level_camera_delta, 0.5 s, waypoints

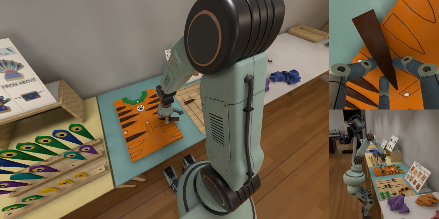R 8 619 362, 0 100 1, -80 1 -60, 30, tips 0 -21 146, 21 12 146, -21 12 146. Base. Head -28 55. Camera 692, 0 82 57, 100 0 0

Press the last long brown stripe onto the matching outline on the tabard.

R466514478499443501485t500502499i496497498m502499499 B500500500
